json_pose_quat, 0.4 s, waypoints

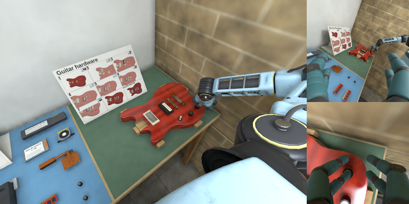R 337 -562 83, 15 -45 -88, -96 -28 -2, 32, tips 18 -24 131, 19 24 131, -19 24 131, -19 -23 130. L 351 364 359, 36 -92 -14, -85 -38 37, 112, tips 19 66 131, 19 -66 131, -19 -66 131, -19 66 131. Base. Head -38 49. Camera 111 -46 661, 52 -40 -75, -61 -79 0
{"right": {"position": [0.337, -0.562, 0.083], "rotation": [0.140, 0.773, -0.585, 0.200], "gripper": 0.032, "thumb": [0.018, -0.024, 0.131], "index": [0.019, 0.024, 0.131], "middle": [-0.019, 0.024, 0.131], "ring": [-0.019, -0.023, 0.130]}, "left": {"position": [0.351, 0.364, 0.359], "rotation": [0.468, 0.692, -0.300, 0.460], "gripper": 0.112, "thumb": [0.019, 0.066, 0.131], "index": [0.019, -0.066, 0.131], "middle": [-0.019, -0.066, 0.131], "ring": [-0.019, 0.066, 0.131]}, "base": [0.000, 0.000, 0.000], "head": [-0.657, 0.854]}

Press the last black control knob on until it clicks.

{"right": {"position": [0.332, -0.557, 0.122], "rotation": [0.102, 0.775, -0.583, 0.221], "gripper": 0.060, "thumb": [0.018, -0.038, 0.131], "index": [0.019, 0.038, 0.131], "middle": [-0.019, 0.038, 0.131], "ring": [-0.019, -0.047, 0.131]}, "left": {"position": [0.353, 0.362, 0.359]}}
